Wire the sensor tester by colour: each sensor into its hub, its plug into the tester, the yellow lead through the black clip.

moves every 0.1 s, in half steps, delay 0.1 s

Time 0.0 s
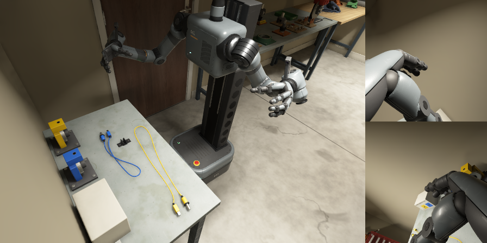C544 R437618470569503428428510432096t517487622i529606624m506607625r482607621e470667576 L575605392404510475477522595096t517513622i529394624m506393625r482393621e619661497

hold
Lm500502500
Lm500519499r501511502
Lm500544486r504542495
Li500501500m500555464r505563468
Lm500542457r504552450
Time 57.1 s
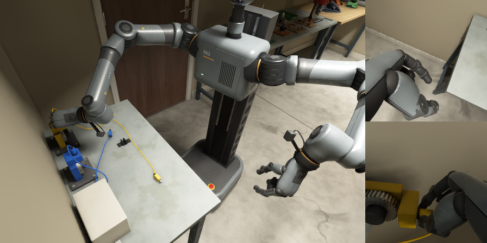C544 R383657407432547555429473435001t514534623i525558625m506545564r486543557e446592472 L569643336458577548516454587019t517478624i526429625m506456575r487460567e657585397

hold
R501500499
Rt504524491i498477489
R501502499t501509498i499492497
Rt500499500i500501500
Rt500499500
R500502500t500499500i500502500
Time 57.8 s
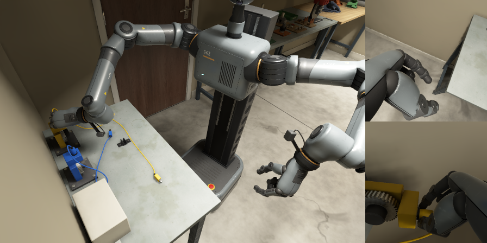C544 R383657407432547555429474435004t514532624i525560625m506545564r486543557e447592472 L569643336458577548516454587019t517478624i526429625m506456575r487460567e657585397

Rt500498500i500502500
Rt501495500i500505500m500500502r500499502
Rt502489500i501511500m500499505r500499505
Rt503492500i501509500m500498507r500498506
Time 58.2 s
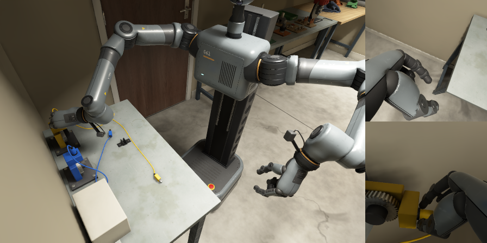C544 R383657407432547555429474435010t514528624i525564625m506545565r487542558e447592472 L569643336458577548516454587019t517478624i526429625m506456575r487460567e657585397

Ri501505500m500499508r500498506
Rt501499500r500499505
Rm500500504
Rm500500502r500500502
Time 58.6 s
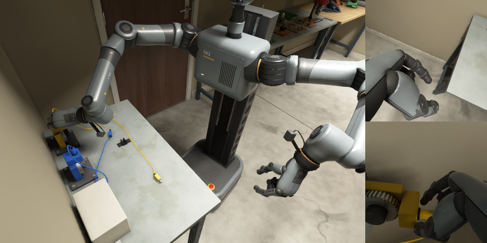C544 R383657407432547556429474435019t516521624i526571625m506544573r487540565e447592472 L569643336458577548516454587019t517478624i526429625m506456575r487460567e657585397

hold
Rr500500501
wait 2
R511492491 L486502506500502500500
R526482480 L468506517499504501500t500499500
R544468464 L446510529497508503500
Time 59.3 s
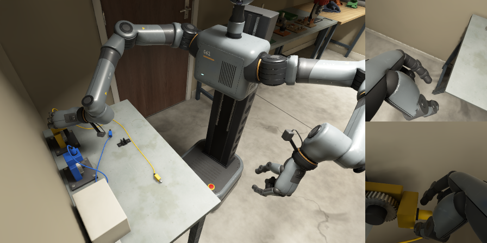C544 R384656406432547556429474435019t516521624i526571625m506543575r487540567e447592471 L566644337458577549517454587019t517478624i526429625m506456575r487460567e657585396

R560458455 L427514538497512503500
R568456456499500499500 L413516545496514502500
R565460470496502496500 L409516546494514503500
R554474509492504488500 L404516548496516504500
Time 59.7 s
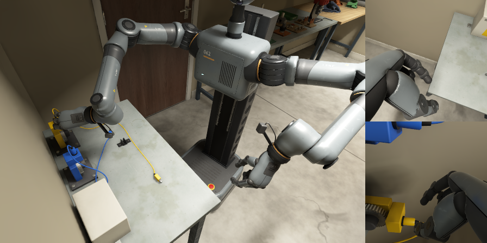C544 R397648397432548555429474435019t516521624i526571625m506543575r487540567e450588466 L551647346461577550525456586018t517478624i526429625m506456575r487460567e652583390

R542490549488504481500 L404514548496516504500
R528502582483504474500 L406514549496514504500
R523510602480506471500 L407514551496514504500i500501501
R520514611479506470500 L407516551496514504500t500495499i500503500m500500499e431492448
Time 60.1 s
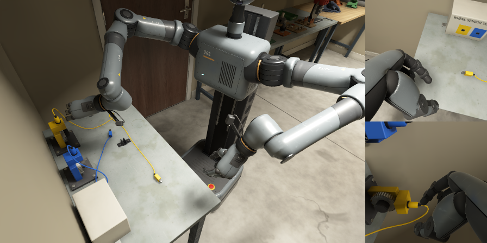C544 R406646408442563551424479439019t516521624i526571625m506543575r487540567e447582477 L531650357465577553537459584018t517478624i526429625m506456575r487460567e642582378

R520516611480506468500 L407516548493514505500t499500500i500501500m500499500
R522516612480506468500 L406516546493514505500m500499500
R523516611480506468500 L407516548496514504500t500502500m500500501
R523516611480506468500 L406516549496514504500
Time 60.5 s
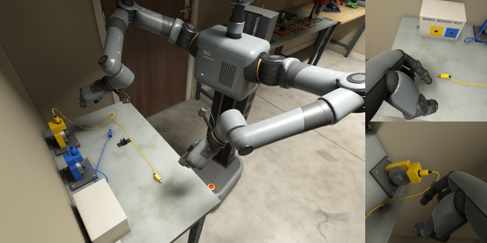C544 R411650431459581541418487444019t516521624i526571625m506543575r487540567e444579504 L511654368468578554547463580017t516477624i526430625m506456575r487460567e626581367

R520514611480506468500 L407516548496514504500e400494470
R520514608482506470500 L407516548496514504500e399496477
R520514600483506471500 L406514546496514504500t500499500
R516512574486504479500 L406516546494514503500i500501500
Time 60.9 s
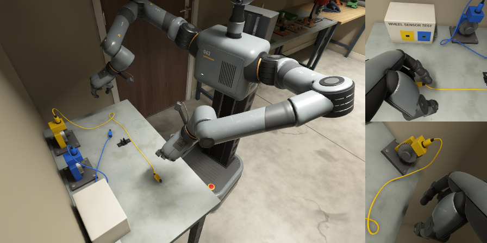C544 R417653453479593530414498448019t516521624i526571625m506543575r487540567e452580534 L491658379472578555557467575018t517477624i526430625m506456575r487460567e604581361

R511508548491504486500 L406516546493514505500
R504504522497502492500 L406516546495514506500
L407518545496514504500e401518513
R500500500 L409518546496514504500
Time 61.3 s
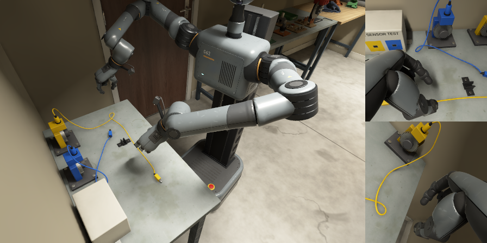C544 R419655462488596525413502450019t516521624i526571625m506543575r487540567e461582548 L471661390476580556566471570016t517476624i526431625m506456575r487460567e583584360

L407516548496514504500
L407516548496514504500
L406514546495514506500
L407516545495514506500
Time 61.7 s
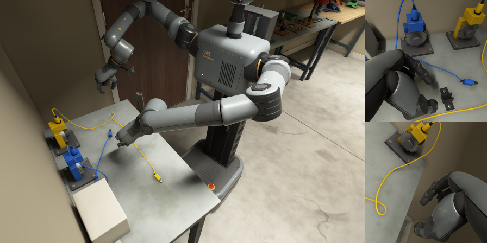C544 R419655462488596525413502450019t516521624i526571625m506543575r487540567e461582547 L451665401481581556574474562016t517476624i526431625m506456575r487460567e563591365

L410516545496512504500
L420524540496512504500
L433530531496510504500
L458540519497506503500
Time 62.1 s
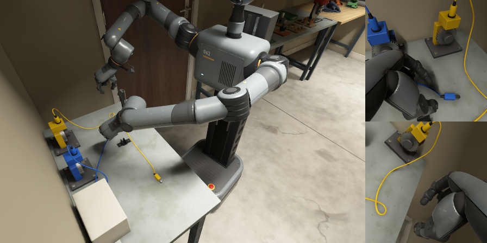C544 R419655462488596525413503450019t516521624i526571625m506543575r487540567e461582547 L433669411484582556580478555016t517476624i526431625m506456575r487460567e546601375

L479546508
L492540500499500501500
L498528496
L500514497
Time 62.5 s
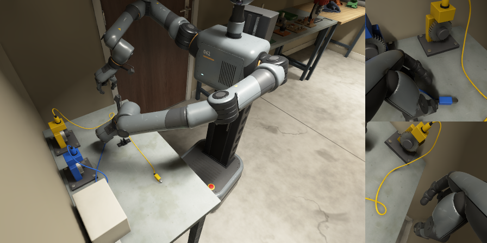C544 R419655462488596525413503450019t516521624i526571625m506543575r487540567e461582547 L428678413484582555582479554016t517476624i526431625m506456575r487460567e541610381

hold
hold
hold
L499502507
L497506519500502500500
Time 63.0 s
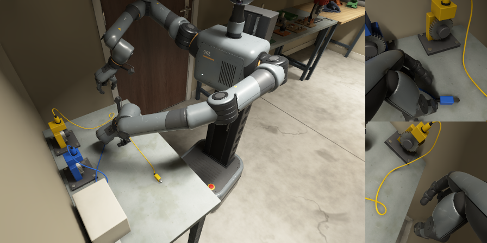C544 R419655462488596525413503450019t516521624i526571625m506543575r487540567e461582547 L428679413484582555582480554016t517476624i526431625m506456575r487460567e540611382

L496514531
L493520537500502500500
L494526530500502500500
L497528519500502500500
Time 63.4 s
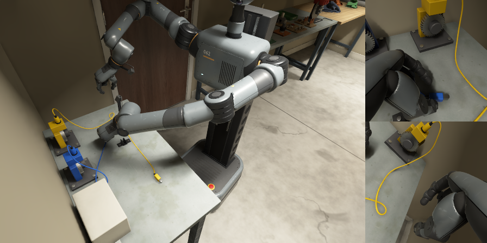C544 R419655462488596525413503450019t516521624i526571625m506543575r487540567e461582547 L427682420485582555582480553016t517476624i526431625m506456575r487460567e538612385

L499524507
L500518503
hold
L500502500
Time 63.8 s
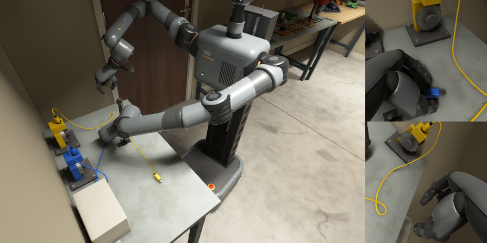C544 R419655462488596525413503450019t516521624i526571625m506543575r487540567e461582547 L427687421485582555583479552016t517476624i526431625m506456575r487460567e537616387

hold
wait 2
L500504500
L500508500
L500510500
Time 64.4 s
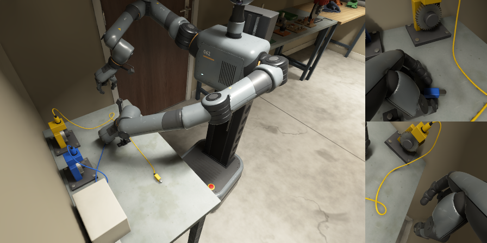C544 R419655462488596525413503450019t516521624i526571625m506543575r487540567e461582547 L427688421485582555583480552016t517476624i526431625m506456575r487460567e537616387

L500510500
L500512500
L501500501
hold
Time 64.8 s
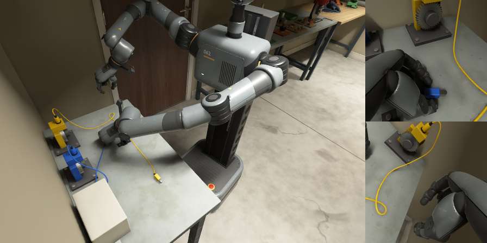C544 R419654462488596525413502450019t516521624i526571625m506543575r487540567e461582547 L427689421485582555583480552015t517476624i525432624m506456575r487460567e537617388

L500500500
hold
hold
hold
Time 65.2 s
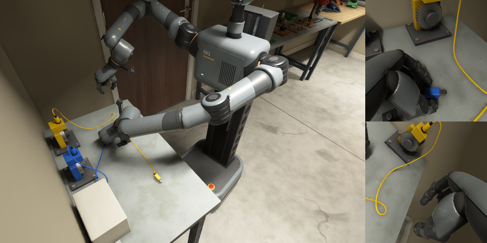C544 R419655462488596525413503450019t516521624i526571625m506543575r487540567e461582547 L427688421485582555583480552016t517476624i525432625m506456575r487460567e537617388

hold
L501498501t500497500i500502500
Lt500495500i500504500
hold
Lt500496500i500504500
Lt500496500i500504500
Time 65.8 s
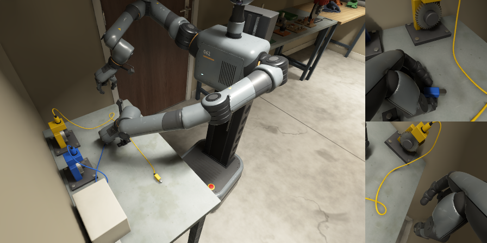C544 R419655462488596525413503450019t516521624i526571625m506543575r487540567e461582547 L427688421485582555583480552010t517472624i525435625m506456575r487460567e537617387

Lt500496500i500504500
Lt500496500i500504500
Lt500496500i500504500
Lt500496500i500505500
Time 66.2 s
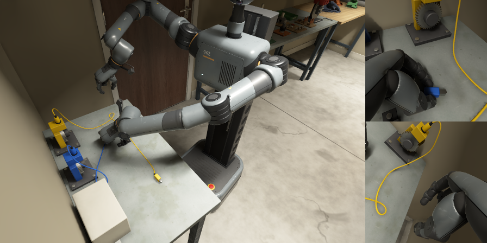C544 R419655462488596525413503450019t516521624i526571625m506543575r487540567e461582547 L427688421485582555583480552004t517468624i525439625m506456575r487460567e537617387

Lt500497499i500503499m500500499
Lt501490497i499510496m500500497r500500498
Lt502484494i499516493r500500497
L500500500t503483494i499516493m500500497
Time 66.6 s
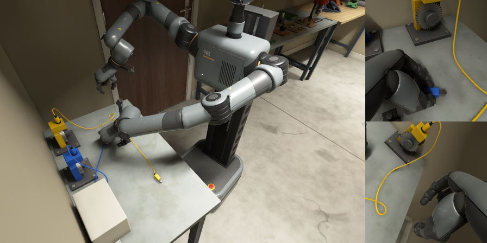C544 R419655462488596525413503450019t516521624i526571625m506543575r487540567e461582547 L427688421485582555583480552001t517466624i525441625m506456574r487460566e537617387

Lt503483494i499517493m500500497r500500497
Lm500500497r500500497
Lm500500497
Lm500500497r500500497
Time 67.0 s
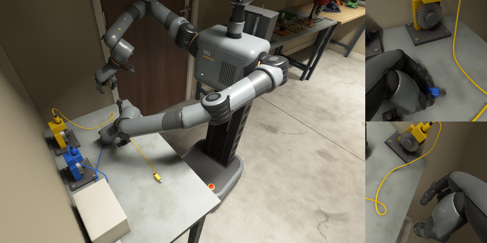C544 R419655462488596525413503450019t516521624i526571625m506543575r487540567e461582547 L427688421485582555583480552000t515465623i525442624m506456570r487460562e537617387

hold
Lm500500497r500500497
L500498500
L500490500t505483494m500500497r500499498
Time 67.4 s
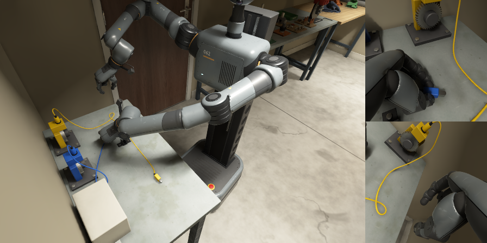C544 R419655462488596525413503450019t516521624i526571625m506543575r487540567e461582547 L427688421485582555583480552000t515465623i525442624m506456567r487460559e537617387

L500478500
L501464499501500499500
L503454494503496497500m500499499r500499499
L508456486505490494500
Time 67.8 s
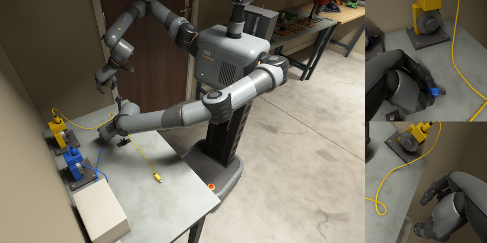C544 R419655462489596525413503450019t516521624i526571625m506543575r487540567e461582547 L427683421486582556582479552000t516465623i525442624m506456564r487459557e537614386

L513466480507484490500
L519478471511476485500
L521486465513472482500
L522488461515470481500
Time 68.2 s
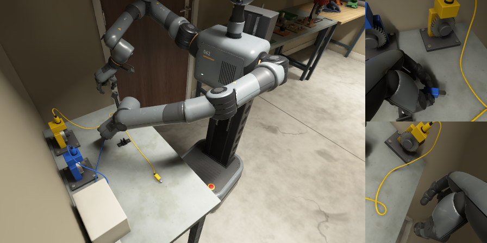C544 R419655462488596525413503450019t516521624i526571625m506543575r487540567e461582547 L430676416485579559572468562000t516465623i525442624m506455564r487458557e539607383

L524490462513470480500
L524490462513470480500
L522488461513470480500
L523488464515470481500
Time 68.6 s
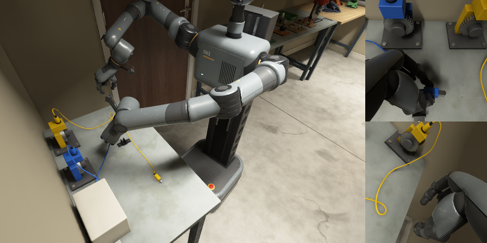C544 R419655462488596525413503450019t516521624i526571625m506543575r487540567e461582547 L435674408482576563551452572000t516465623i525442624m506455564r487458557e541603380

L523490464515470481500
L524492462515470481500
L524492462513470482500
L524494462516470485500
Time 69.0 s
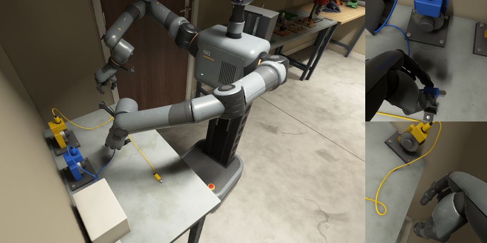C544 R419655462488596525413503450019t516521624i526571625m506543575r487540567e461582547 L439672400478572566526439575000t516465623i525442624m506455564r487458557e543601378

L525496464519470488500
L527502462521470492500
L525504464522470493500t506483495r500499500
L525504461524470495500
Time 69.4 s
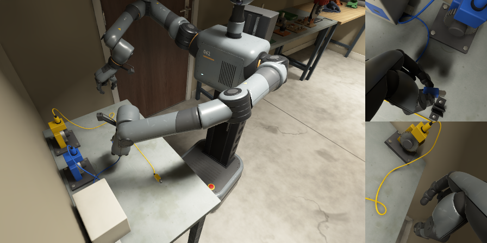C544 R419655462489596525413503450019t516521624i526571625m506543575r487540567e461582547 L444671392468564570504427568000t516465623i525442624m506455564r487458557e547602374

L525504464524470495500
L525502466522470493500
L527502465522470493500
L527504462524470495500
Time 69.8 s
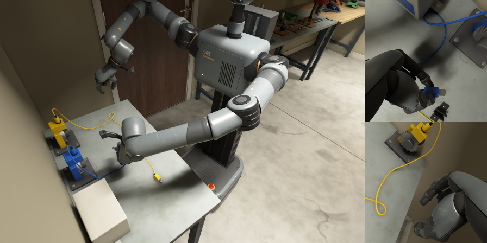C544 R419655462489596525413503450019t516521624i526571625m506543575r487540567e461582547 L449671384455554571486417554000t517465624i525441625m506455564r486457557e554605369

L525504464524472495500
L524504465524470495500
L524504465522470496500e530508485
L527510465523470499500
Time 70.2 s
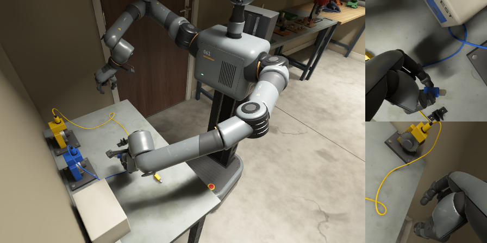C544 R419655462489596525413503450019t516521624i526571625m506543575r487540567e461582547 L453672376441543568472410533000t517465624i525441625m506455564r486457557e560608366

L525510466521472503500
L525514464521470506500
L524514465522470509500
L524514465523470510500
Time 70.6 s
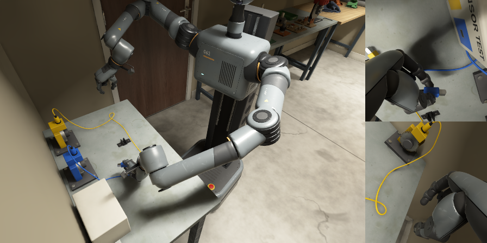C544 R419655462489596525413503450019t516521624i526571625m506543575r487540567e461582547 L458674368426531560469406512000t517465624i525441625m506455564r486457557e569612362

L524514465522470509500
L525514466522470509500
L524514468522470509500
L523514469522470509500
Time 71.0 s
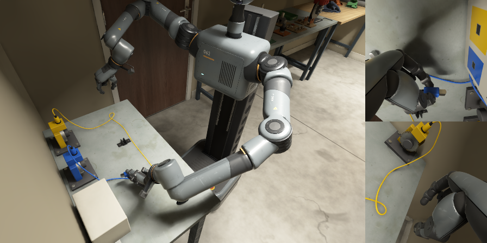C544 R419655462489596525413503450019t516521624i526571625m506543575r487540567e461582547 L463676360413517545475404489000t517465624i525441625m506455564r486457557e579618360

L519512471519474509500
L515510478513480507500
L511506485509486505500
hold
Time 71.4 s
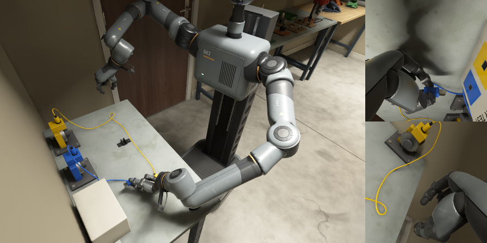C544 R419655462488596525413503450019t516521624i526571625m506543575r487540567e461582547 L466678353405508531484405474000t517465624i525441625m506455564r486457557e587623360

hold
L500500500500500500500
L500500500
hold
L496500499503500500500
L491502495507500498500
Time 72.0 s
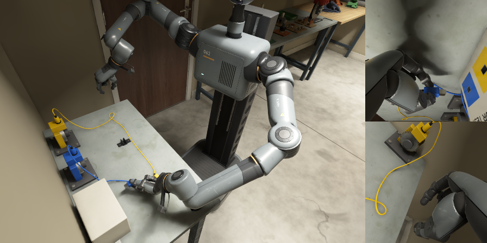C544 R419655462488596525413503450019t516521624i526571625m506543575r487540567e461582547 L466678353404507529485405472000t517465624i525441625m506455564r486457557e589624360

L486504492510500498500
L481506491511500497500
L484504491510500498500
L488502495507500498500
